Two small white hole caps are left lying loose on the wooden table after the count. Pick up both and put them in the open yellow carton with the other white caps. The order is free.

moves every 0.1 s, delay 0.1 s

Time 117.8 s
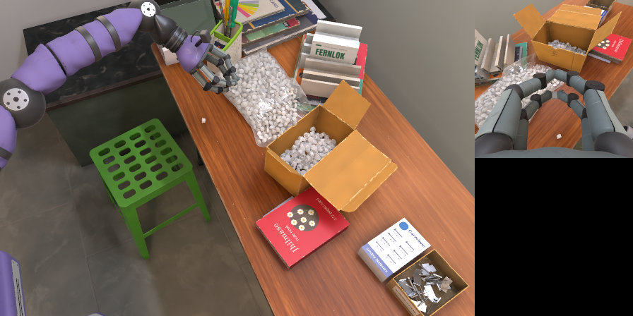C557 R497675426576562478465510407000t518495646i518508646m482511647r482490647e393641379

R543502475512498501500t500503499
R543504475513498501500
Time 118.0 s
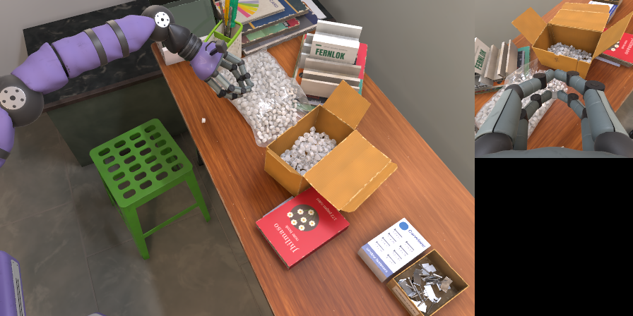C557 R504675422576563484467516407000t518495646i518508646m482511647r482490647e395637376

R542505476513497501500
R542508476513497501500
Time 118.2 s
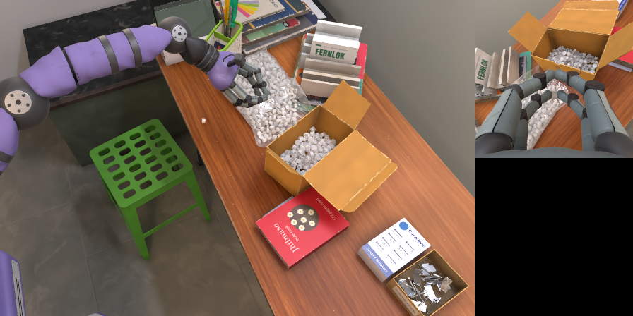C557 R516677415575566493468527409000t518495646i518508646m482511647r482490647e400634373

R542512477513498501500
R540516478512498502500
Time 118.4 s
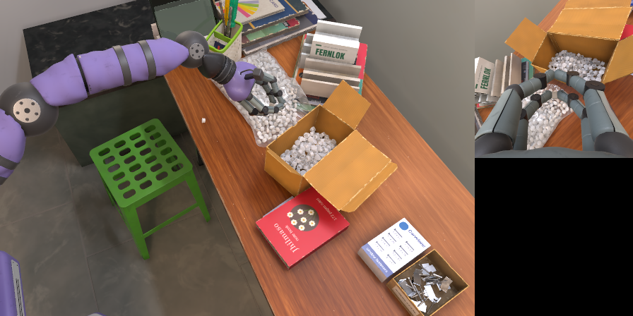C557 R526679410575567501469535412000t518495646i518508646m482511647r482490647e406633368

R538522480512497502500
R536526482512497501500
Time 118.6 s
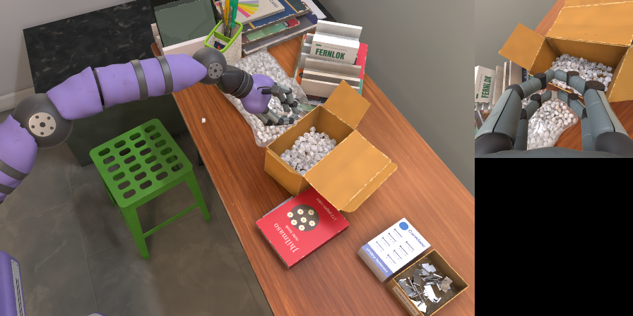C557 R534683406573567508470543415000t518495646i518508646m482511647r482490647e413635363

R530528485509499500500t500502499
R522529491506499500500
